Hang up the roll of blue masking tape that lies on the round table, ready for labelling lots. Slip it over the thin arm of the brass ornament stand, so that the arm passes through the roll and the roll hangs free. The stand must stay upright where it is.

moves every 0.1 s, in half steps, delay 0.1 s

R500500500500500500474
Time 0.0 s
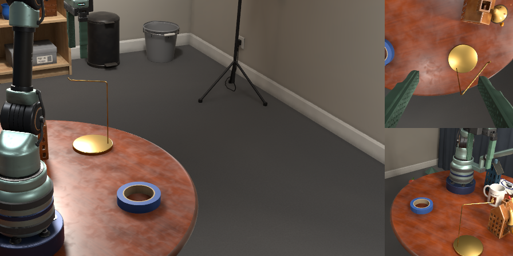C526 R428637630500600500450500587080

R507506495498500501500
R519516488494500500500
R537534474486500503500
R555552460479498506500
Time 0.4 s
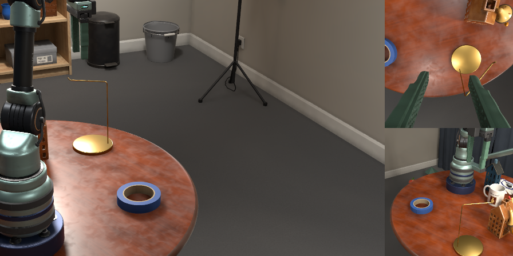C526 R430639628499600497450502587054

R568566449474498511500
R572570443473500513500
R570574439473500518500
R567576436473500520500
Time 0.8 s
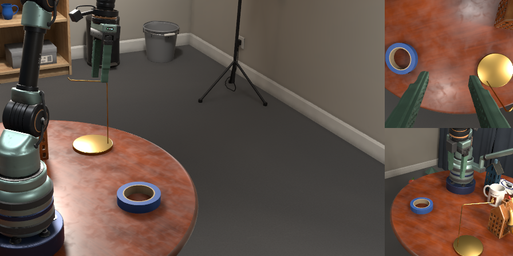C526 R446653617492597478449515585054

R561574434475500523500
R557574433478502526500
R554576432479502528500
R551574434482504529500
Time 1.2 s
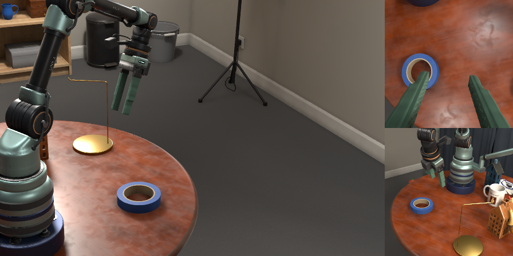C526 R460669602475589462446520582054

R549574430485504532500
R547574431488506533500
R544574428491508536500
R540572429495508536500
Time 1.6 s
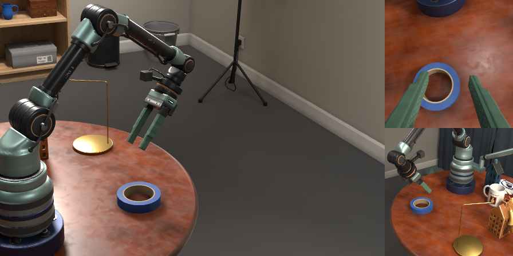C526 R471685587452575454445515582054

R534568434498508533500
R527558444500508530500
R521544457501506523500
R515530472502504514500
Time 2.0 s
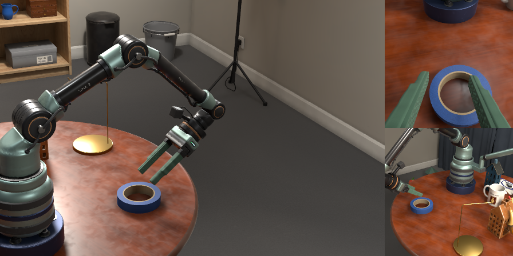C526 R478698572432559457449503586054

R507516486501502508500
hold
R498502501
R499500503499500498500
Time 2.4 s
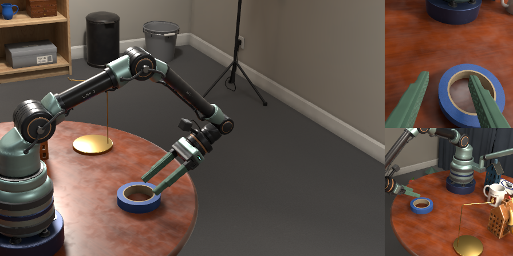C526 R480701570428556459450499587054

hold
hold
R500500500
R499502498
R496512495
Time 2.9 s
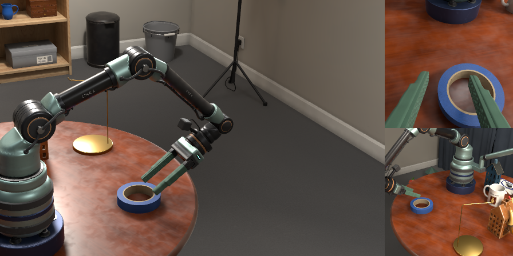C526 R480701570428556459450500587054

R493524492
R487540488500502500500
R484548487
R485544489
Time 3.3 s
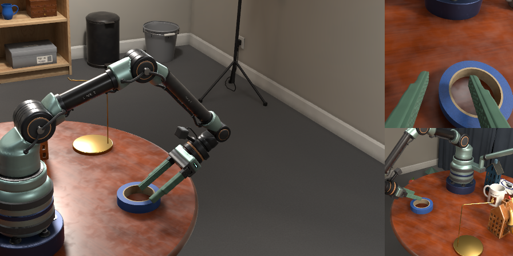C526 R477707568428556459451500587054

R488536492
R491524495
R495514498
R497508499
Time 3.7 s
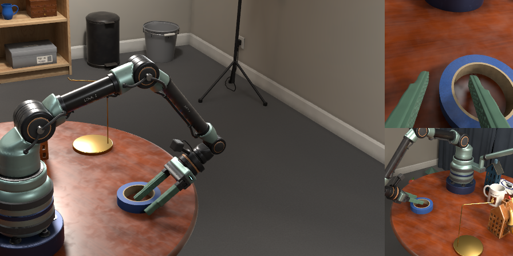C526 R475714566428556459451500587054

hold
hold
R502500499500500500460
R502500499500500500460
R500500500500500500460
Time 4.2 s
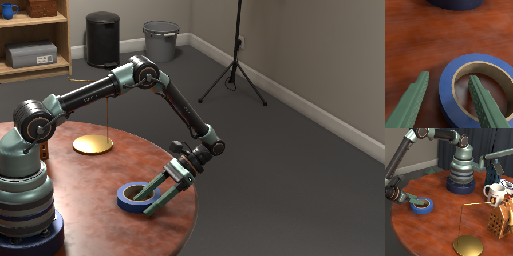C526 R475715566428556459451500587054

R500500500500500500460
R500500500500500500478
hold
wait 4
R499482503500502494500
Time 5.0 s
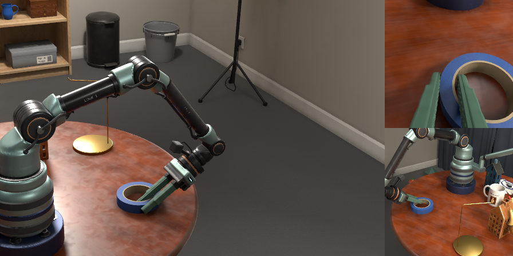C526 R475715566428556460451500587022

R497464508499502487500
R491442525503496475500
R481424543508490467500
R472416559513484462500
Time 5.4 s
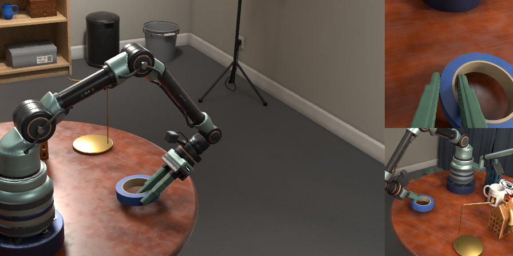C526 R474708568434563460451504587022

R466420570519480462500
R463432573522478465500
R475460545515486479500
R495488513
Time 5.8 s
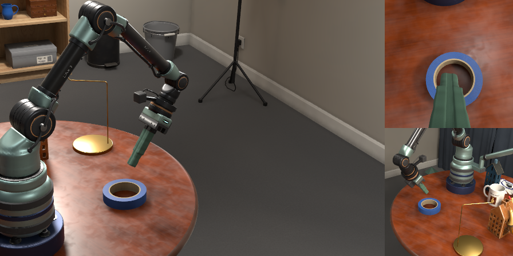C526 R467691583461584462441508580000

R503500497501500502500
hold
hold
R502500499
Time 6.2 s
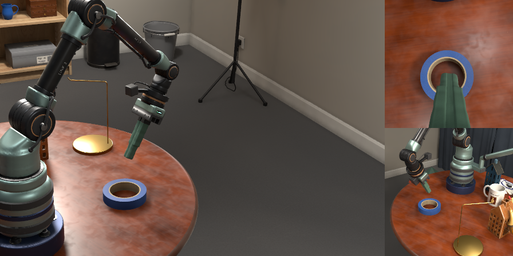C526 R465690585464586463439508579000

R500500500500500500540
R502506495498500505540
R507514486494502511540
R515526472489504520532
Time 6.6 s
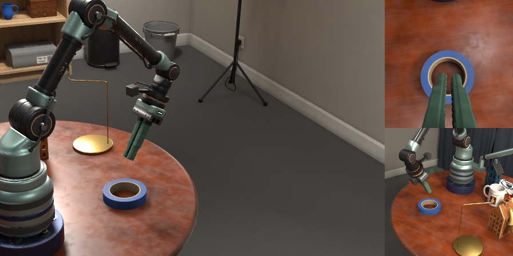C526 R466690584463585463439508579022

R519536462486504529500
R518540460486504534500
R515536463487506531500
R513528473491504525500
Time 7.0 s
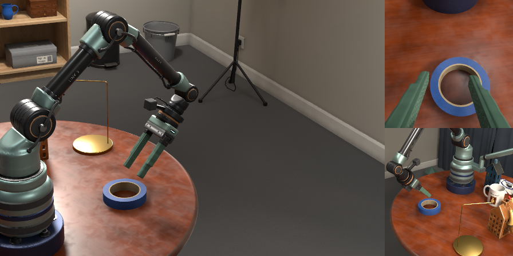C526 R469697577446572456440504580054

R508520482494502518500
R503510492497502508500
hold
hold
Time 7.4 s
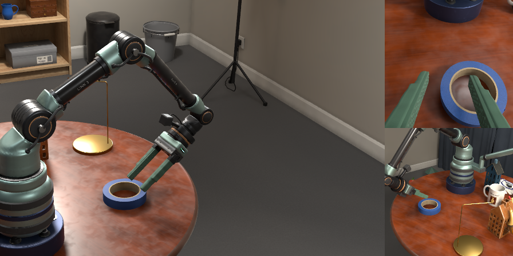C526 R471702573435561455442500582054

hold
hold
R497510497
R491524495
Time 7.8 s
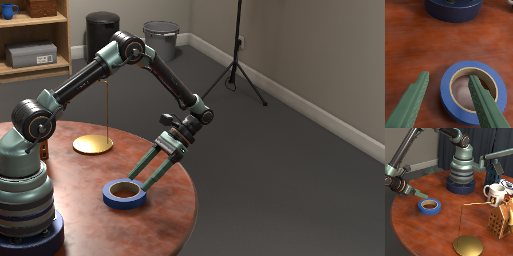C526 R471702573436562454442500582054

R488538492
R485546491
R485544491
R488534492
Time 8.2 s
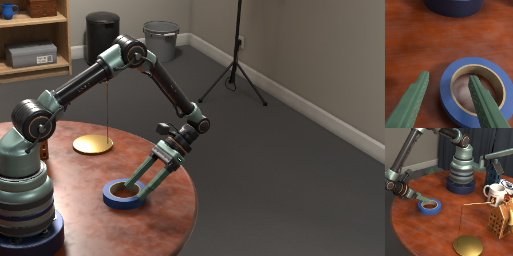C526 R469709571436561454442500582054

R493524494
R497516497
R497508499
hold
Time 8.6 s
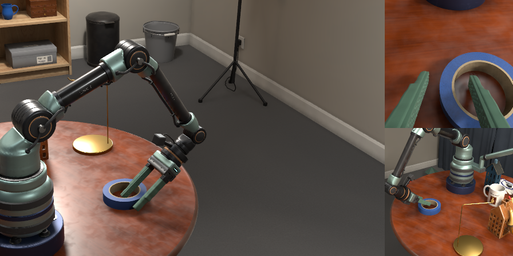C526 R467714570436561454442500582054

hold
R500500500500500500460
R500500500500500500460
R500500500500500500460
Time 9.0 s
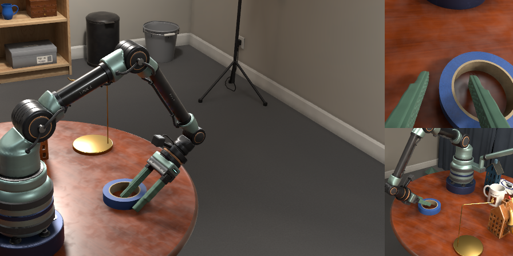C526 R467715570436562454442500582039

R500500500500500500476
hold
hold
R501484502500500496500
R499466507502502488500
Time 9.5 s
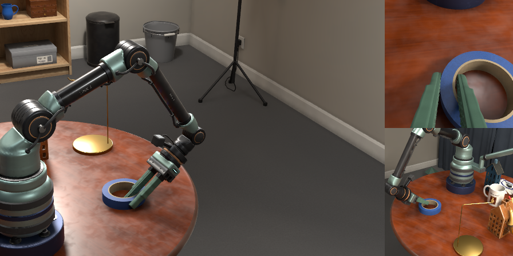C526 R467714570436562454442501582021

R494442522506498478500
R488426539509494470500
R478418557516486465500
R470418569522482465500
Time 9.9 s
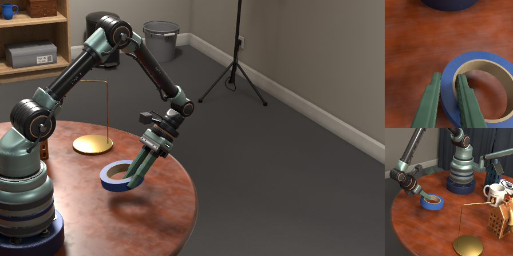C526 R465702576450575457441507580021

R466424575525478466500
R463430578530478468500
R459432584535478468500
R456436583538478471500
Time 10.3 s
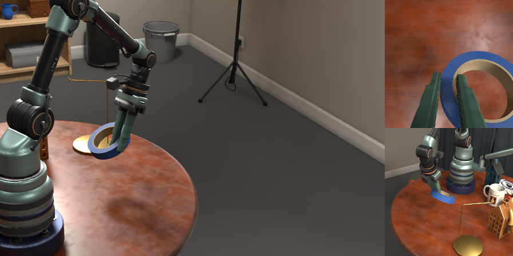C526 R457688591475591466431508572021

R450440583543478474500
R446446580548482474500
R439450577553486476500
R433456573555488482500
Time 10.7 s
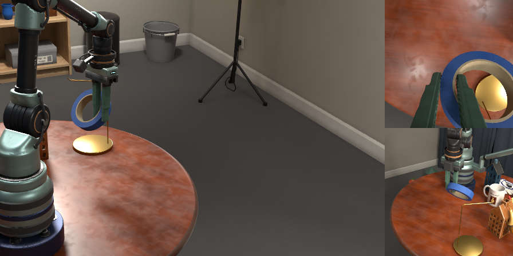C526 R444674611500600499421500562021

R424464568557494487500
R418474564559502495500
R418484559558512504500
R423494555554518515500
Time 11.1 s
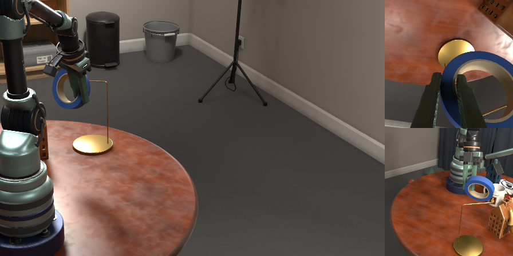C526 R431667622507593535419485557021

R432504551547526524500
R444514547539530532500
R455520544532534536500
R467524542525534540500
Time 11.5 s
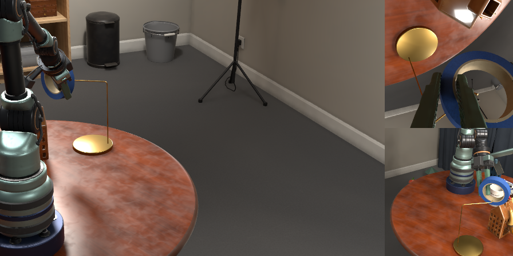C526 R416668634502575566438449560020

R478524535517532536500
R485522528513526531500
R491516521510520524500
R495512513504512516500
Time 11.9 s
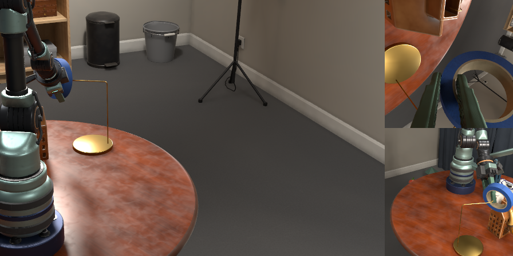C526 R412673640500568574464431563020

R499506507501506508500
hold
hold
hold
R513502499502504499500
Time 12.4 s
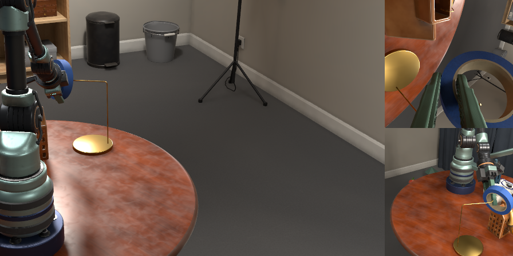C526 R412674642499566575473428564020

R529504501503508501500
R545510503503514503500
R554512506504520505500
R551516509508522510500
